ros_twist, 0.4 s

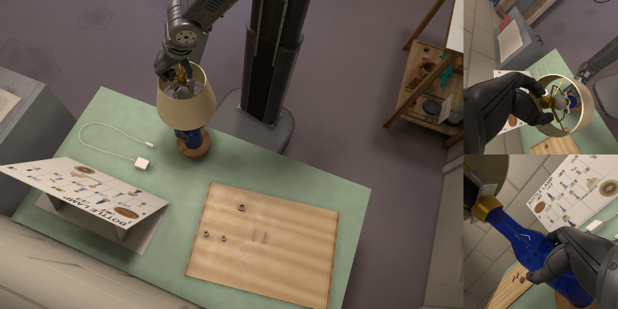R 431 1 130, 23 97 -3, 97 -23 0, 48, tips 12 7 104, 18 67 105, 3 67 105, -11 69 102, -24 73 92. L 429 -11 427, -11 29 -95, -37 87 31, 38, tips 13 -14 105, 20 -64 106, 6 -65 105, -8 -34 56, -18 -33 50. Base. Camera 789 371 1126, -33 -20 -92, -56 83 2

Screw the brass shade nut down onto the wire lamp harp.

right_twist: {linear: {x: 0.000, y: 0.000, z: 0.000}, angular: {x: 0.00, y: 0.00, z: 0.00}}
right_gripper: {position: 0.034}
right_thumb: {thumb_x: 0.000, thumb_y: 0.000, thumb_z: 0.000}
right_index: {index_x: 0.000, index_y: 0.000, index_z: 0.000}
right_middle: {middle_x: 0.000, middle_y: 0.000, middle_z: 0.000}
right_ring: {ring_x: 0.000, ring_y: 0.000, ring_z: 0.000}
right_little: {little_x: 0.000, little_y: 0.000, little_z: 0.000}
left_twist: {linear: {x: -0.010, y: -0.003, z: 0.004}, angular: {x: 0.00, y: 0.00, z: 0.00}}
left_gripper: {position: 0.029}
left_thumb: {thumb_x: 0.000, thumb_y: -0.012, thumb_z: 0.000}
left_index: {index_x: -0.002, index_y: 0.014, index_z: 0.000}
left_middle: {middle_x: 0.000, middle_y: 0.012, middle_z: 0.000}
left_ring: {ring_x: 0.000, ring_y: 0.000, ring_z: 0.000}
left_little: {little_x: 0.000, little_y: 0.000, little_z: 0.000}
cmd_vel: {linear: {x: 0.000, y: 0.000}, angular: {z: 0.000}}
